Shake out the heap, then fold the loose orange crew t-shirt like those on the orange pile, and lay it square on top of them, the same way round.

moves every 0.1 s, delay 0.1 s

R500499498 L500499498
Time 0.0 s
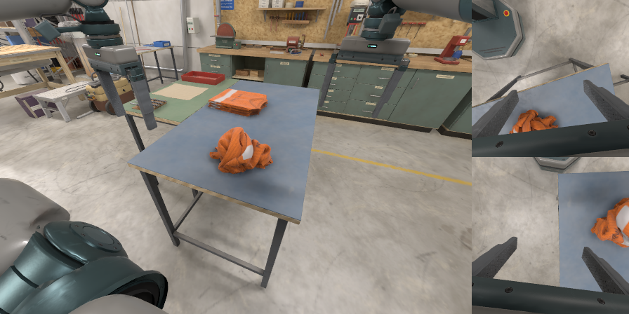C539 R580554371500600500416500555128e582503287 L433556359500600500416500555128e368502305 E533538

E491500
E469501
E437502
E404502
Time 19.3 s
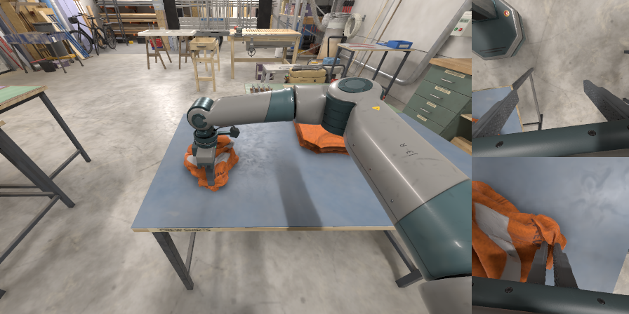C540 R478622358500600501500501400005e561540338 L372555302500600500400500501128e347502221 E500540

R501502498
hold
hold
R501502498500500500490
hold
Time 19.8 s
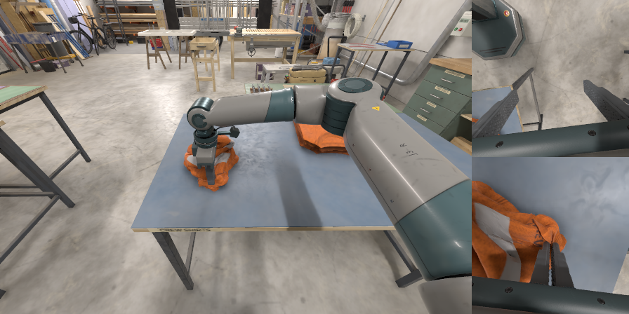C540 R478622358500600500500500400004e561540338 L372555302500600500400500501128e347502221 E500540

hold
hold
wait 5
R503487501
R504472503
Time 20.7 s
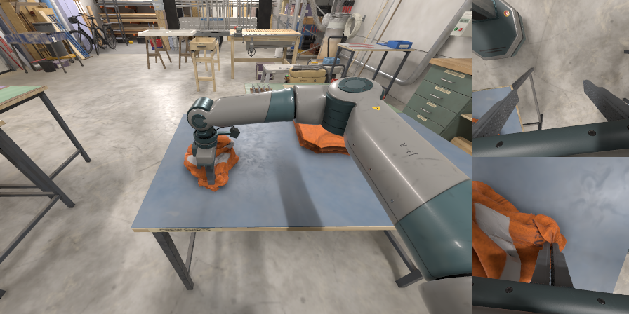C540 R479621358500600501500501400004e561540338 L372555302500600500400500501128e347502221 E500540

R505459505e502476496
R506455506
R506453506
R505454506
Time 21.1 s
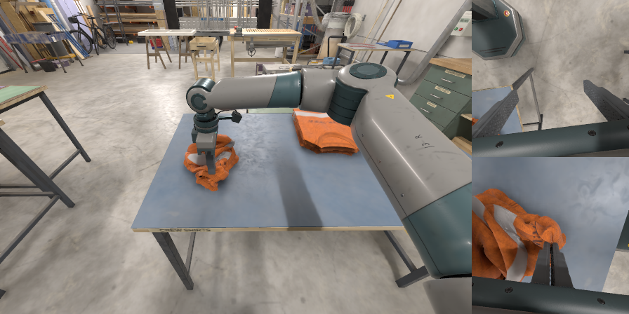C540 R480606361500600500500500400004e562531337 L372555302500600500400500501128e348502221 E500540

R505454506
R505455506
R505455506e496477494
R505455506e495476493
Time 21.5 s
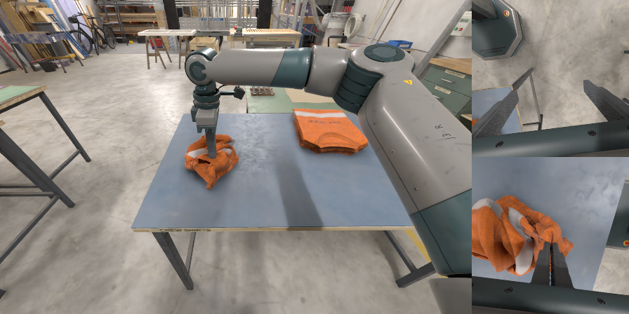C540 R482590363500600500500500400004e563523335 L372555302500600500400500501128e347502221 E500540

R505455506e494477493
R505455506e493479493
R506455506e492480493
R505455506e490480493
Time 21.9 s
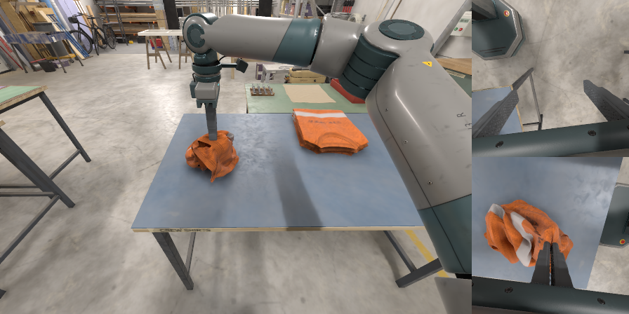C540 R483574366500600500500500400004e562515332 L372556302500600500400500501128e347502221 E500540

R506454506e490480492
R505457505e490481492
R504470503
R502485501
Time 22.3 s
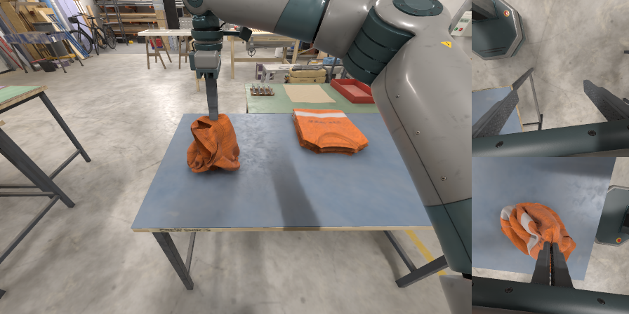C540 R485560368499600500500500400004e559508329 L372556302500600500400500501128e348502221 E500540

hold
hold
hold
hold
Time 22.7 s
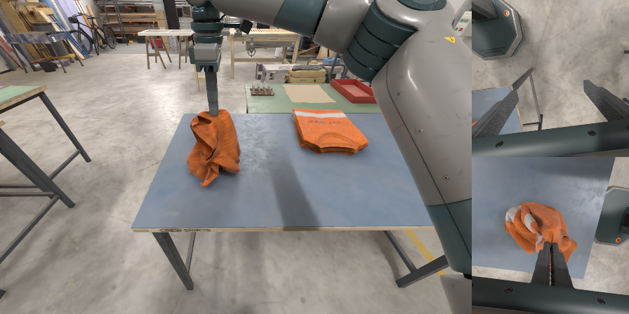C540 R485559368500600500500500400004e559508329 L372556302500600500400500501128e347502221 E500540

hold
hold
hold
hold
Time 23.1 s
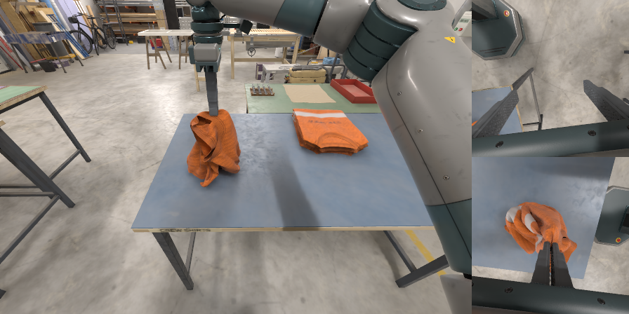C540 R485559368500600500500500400004e559508329 L372556302500600500400500501128e347502221 E500540

hold
hold
hold
hold
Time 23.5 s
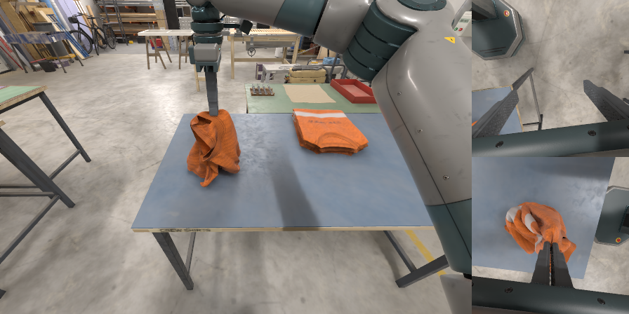C540 R485559368500600500500500400004e559508329 L372556302500600500400500501128e347502221 E500540

hold
hold
hold
hold
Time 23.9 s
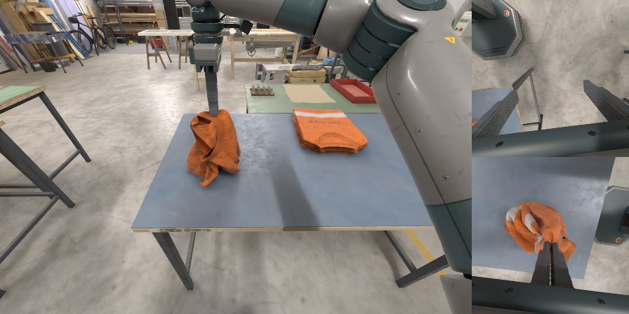C540 R485559368500600500500500400004e559508329 L372556302500600500400500501128e347502221 E500540

R502498499 L501498499
R502496499 L501496499
R501492499e496494500 L501492499e500494502
R501487498e496489501 L501488498e499489502
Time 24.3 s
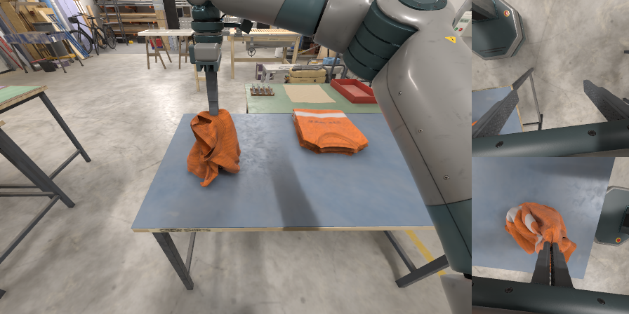C540 R485558368500600500500500400004e559508329 L372555302500600500400500501128e348501221 E500540

R501483498e496484501 L501483498e499484502
R501480498e497482501 L501480498e499481502
R501476499500500500500e496479501 L501476499e500477502
R501472499e496476500 L501472499e500474502
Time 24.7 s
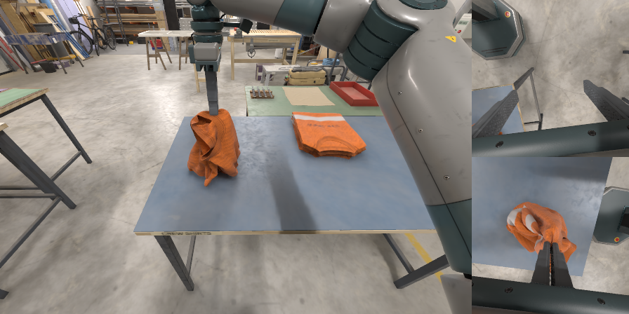C540 R485558368500600500500500400004e559508329 L372555301500600500400500501128e348502221 E500540

R501468499e495474500 L501468499e501472502
R502469498e496474500 L501469499e501472502
R502472498e497475500 L501472499e500474502
R502475498e497476500 L501475499e499476503
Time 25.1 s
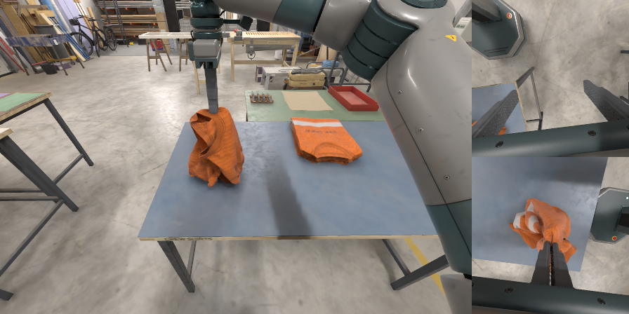C540 R485557368500600500500500400004e559507328 L372554302500600500400500501128e348501221 E500540

R501475499e497477500 L501475499e499476502
R501474499e496477501 L501475499e500475502
R501475499e497477501 L501475499e500475502
R501475499e497476501 L502474498e499476502
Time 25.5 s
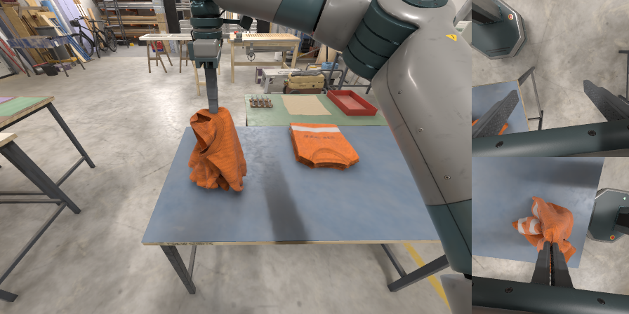C540 R485557368500600500500500400004e559507328 L372554302500600500400500501128e348501221 E500540

R502473499e497475500 L502473498e499475502
R502473498e497476500 L501474499e499475502
R501474498e497477500 L501475499e500475502
R501476498e497478501 L501476499e500476503
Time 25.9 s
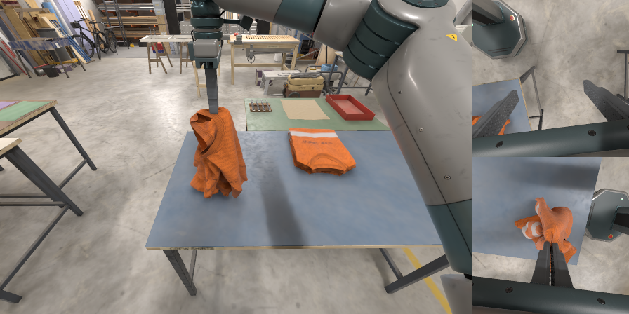C540 R485557368500600500500500400004e559507328 L372554302500600500400500501128e348501221 E500540

R501476499e497477501 L501475499e499476502
R501474499e497476501 L501473499e499475502
R502473499e497475501 L501473498e499475502
R502472498e497475500 L501472498e500474502
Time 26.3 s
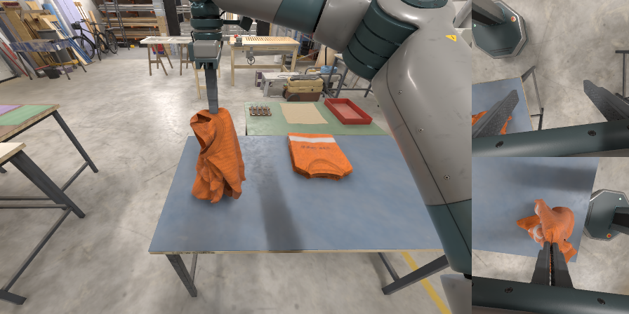C540 R485558368500600500500500400004e559508328 L372554302500600500400500501128e348501221 E500540

R502473498e496476500 L502474498e500475502
R501474498e496477500 L502474499e500475503
R501475499e496477501 L502475499e500476503
R501475499e496477501 L501476499e499476503
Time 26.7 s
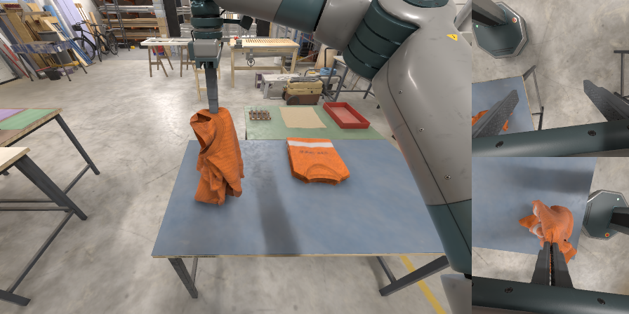C540 R485557368500600500500500400004e559507328 L372554302500600500400500501128e348501221 E500540

R501474499e497476501 L501475498e499475502
R501473498e497475501 L501473498e499474502
R502472498e497474500 L501472498e500473502
R502472498e497475500 L501472498e500474503
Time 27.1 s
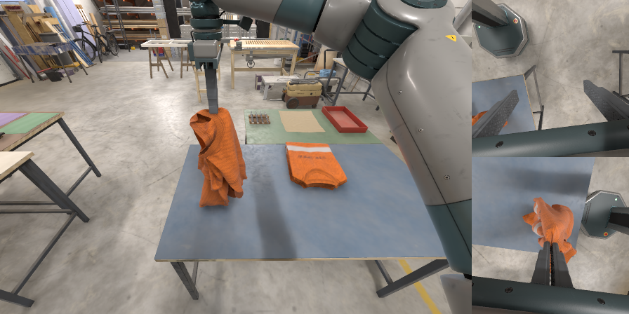C540 R485558368500600500500500400004e559507328 L372554301500600500400500501128e348501221 E500540

R502473499e496476500 L501473499e500475503
R501474499e496477500 L502474499e500476503
R501477498e496478501 L502477499e499477503
R501476498e497478501 L501476498e499477502
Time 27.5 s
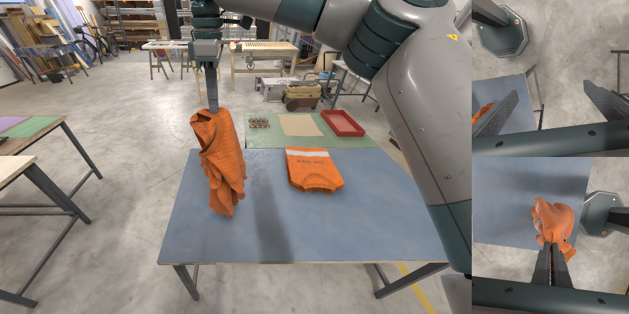C540 R485557368500600500500500400004e559507328 L372554302500600500400500501128e348501221 E500540

R502474498e497477501 L501474498e499475502
R502472498e497475500 L501473498e500474503
R502474498e496476500 L502474499e500475503
R502476499e496478500 L502476499e499477503
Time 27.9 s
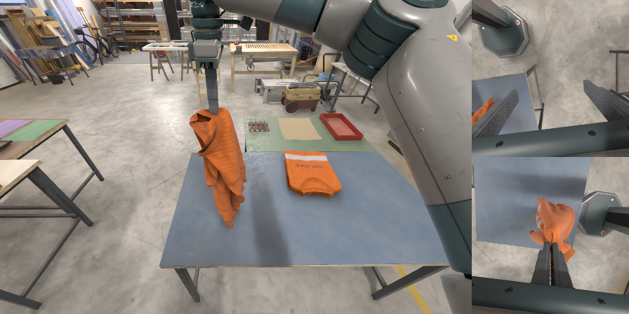C540 R485557368500600500500500400004e559507328 L372554301500600500400500501128e348501221 E500540

R501477499e496479501 L501477499e499478503
R501478499e497479501 L501479498e498478502
R501481498e498480502 L501481498e498479502
R502485498e498484502 L502485498e498484503
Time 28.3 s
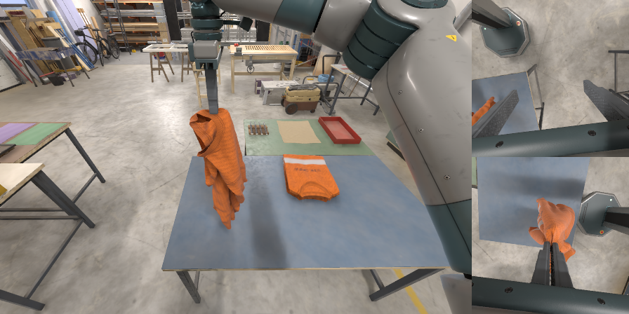C540 R485558368500600500500500400004e559508328 L372555301500600500400500500128e348502221 E500540

R502489498e497491501 L502489498e499489503
Re496496501
hold
hold
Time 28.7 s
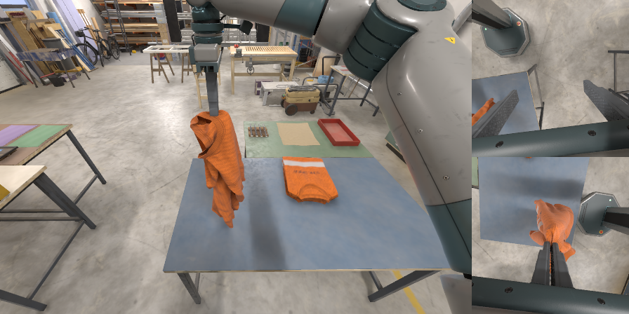C540 R485559368500600500500500400004e559508329 L372556301500600500400500500128e347502221 E500540

hold
hold
hold
hold
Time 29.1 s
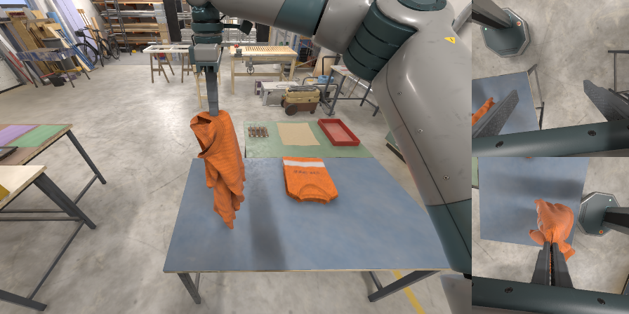C540 R485559368500600500500500400004e559508329 L372556301500600500400500501128e348502221 E500540

hold
hold
hold
hold
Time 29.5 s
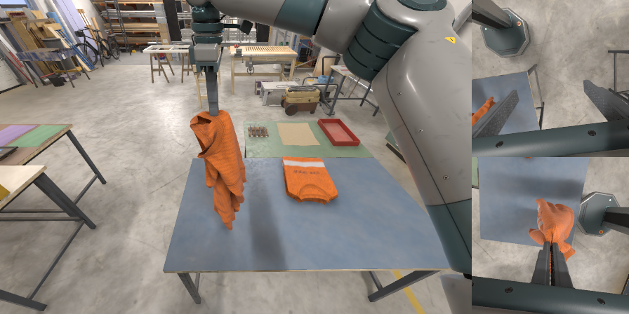C540 R485559368500600500500500400004e559508329 L372556301500600500400500501128e348502221 E500540

R502485498500500506500
R504472498500500513500
R506461498500500518500
R507459498500500520500
R506458498500500520500e531499496
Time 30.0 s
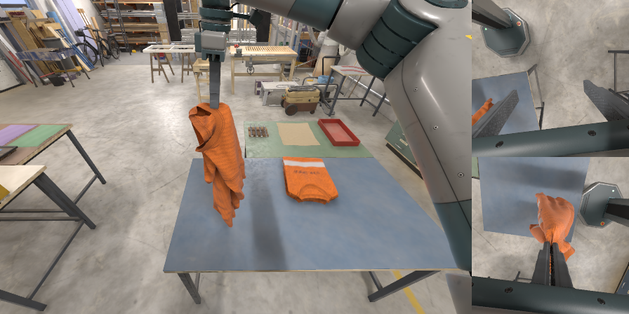C540 R486550368485599500500500400004e570507328 L372556301500600500400500501128e348502221 E500540

R505459499500500520500e529500496
R504458499500499519500e527501496
R503458498500499520500e526503497
R504458498500500520500
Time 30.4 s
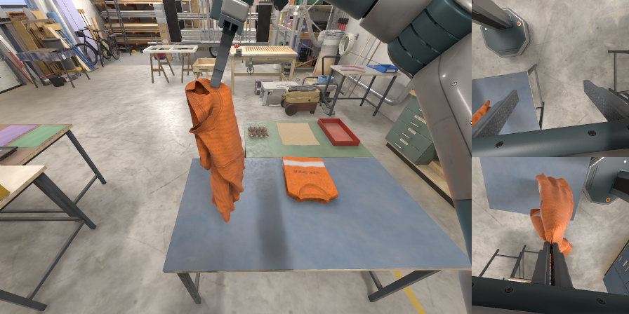C540 R487535368462592500501500400003e580507326 L372556301500600500400500501128e347502221 E500540

R506458498500500520500
R507457498500500520500
R507457498500500520500
R506457498500500519500e519507498
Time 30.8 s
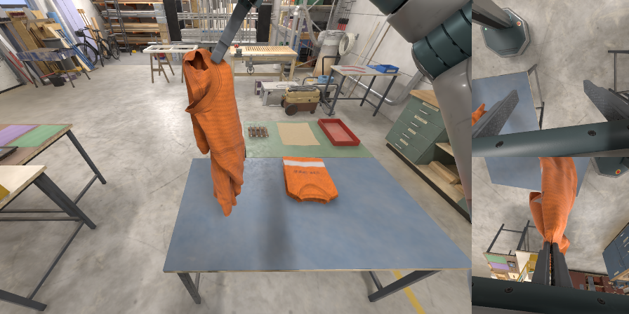C540 R488521368441580500500500400003e589510325 L372556301500600500400500501128e347502221 E500540

R506456498500500519500e517507498
R505456498500500520500e517508498
R506458498500500519500
R505471498500500513500
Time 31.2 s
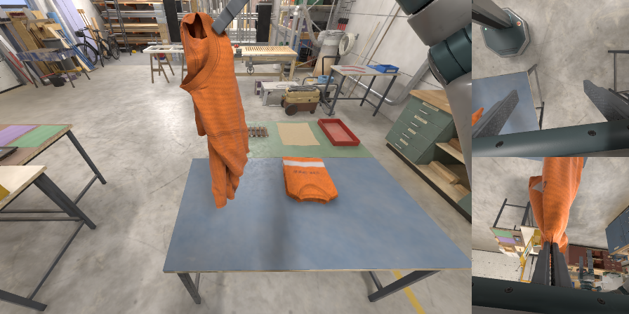C540 R489506368424564500500500400003e596512324 L371556301500600500400500501128e347502221 E500540

R504485498
hold
R501498499500500501500
hold
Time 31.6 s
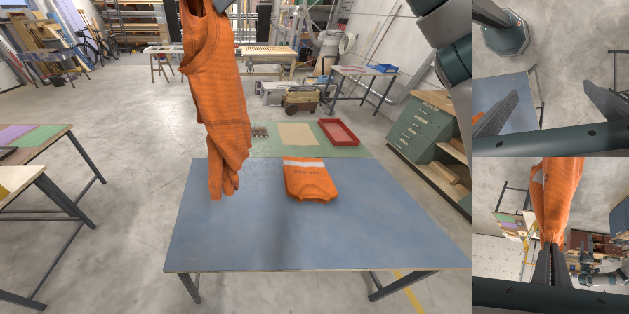C540 R490500368418558500500500400003e597513324 L371556301500600500400500501128e347502221 E500540

hold
hold
hold
hold
